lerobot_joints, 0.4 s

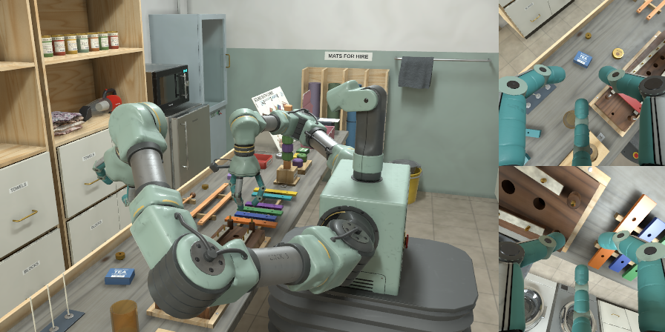R joints 108 50 -87 122 -113 121 -59, 397 -222 119, 0 1 -100, 1 -100 -1, 43, tips 0 -30 146, 26 15 147, -26 15 147. L joints 119 64 -78 106 -94 88 -81, 492 249 326, 53 -53 -67, -38 -85 37, 43, tips 0 30 147, 26 -15 146, -25 -15 147. Torso joints 253. Base. Camera -67 1060 665, 31 -90 -30, -94 -33 -1
{"right_j1.pos": 107.7, "right_j2.pos": 50.2, "right_j3.pos": -86.8, "right_j4.pos": 121.5, "right_j5.pos": -113.1, "right_j6.pos": 120.8, "right_j7.pos": -58.7, "right_grip.pos": 31, "right_thumb_x.pos": 0.0, "right_thumb_y.pos": -29.9, "right_thumb_z.pos": 146.5, "right_index_x.pos": 25.6, "right_index_y.pos": 14.8, "right_index_z.pos": 146.5, "right_middle_x.pos": -25.8, "right_middle_y.pos": 14.7, "right_middle_z.pos": 146.8, "left_j1.pos": 119.4, "left_j2.pos": 64.2, "left_j3.pos": -77.5, "left_j4.pos": 105.9, "left_j5.pos": -94.2, "left_j6.pos": 88.4, "left_j7.pos": -80.8, "left_grip.pos": 31, "left_thumb_x.pos": 0.0, "left_thumb_y.pos": 30.1, "left_thumb_z.pos": 146.8, "left_index_x.pos": 25.5, "left_index_y.pos": -14.9, "left_index_z.pos": 146.4, "left_middle_x.pos": -25.5, "left_middle_y.pos": -15.0, "left_middle_z.pos": 146.7, "t1.pos": 253.3, "forward.pos": 0.0, "left.pos": 0.0, "turn_left.pos": 0.0}

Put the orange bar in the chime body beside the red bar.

{"right_j1.pos": 107.0, "right_j2.pos": 61.6, "right_j3.pos": -92.2, "right_j4.pos": 121.2, "right_j5.pos": -116.9, "right_j6.pos": 118.9, "right_j7.pos": -70.5, "right_grip.pos": 30, "right_thumb_x.pos": 0.0, "right_thumb_y.pos": -29.9, "right_thumb_z.pos": 146.4, "right_index_x.pos": 25.1, "right_index_y.pos": 14.8, "right_index_z.pos": 146.6, "right_middle_x.pos": -25.7, "right_middle_y.pos": 14.5, "right_middle_z.pos": 146.9, "left_j1.pos": 119.3, "left_j2.pos": 64.2, "left_j3.pos": -77.6, "left_j4.pos": 105.8, "left_j5.pos": -94.3, "left_j6.pos": 88.4, "left_j7.pos": -80.9, "left_grip.pos": 31, "left_thumb_x.pos": 0.0, "left_thumb_y.pos": 30.2, "left_thumb_z.pos": 146.8, "left_index_x.pos": 25.5, "left_index_y.pos": -15.4, "left_index_z.pos": 146.8, "left_middle_x.pos": -25.7, "left_middle_y.pos": -15.2, "left_middle_z.pos": 146.8, "t1.pos": 253.3, "forward.pos": 0.1, "left.pos": 0.1, "turn_left.pos": 0.0}
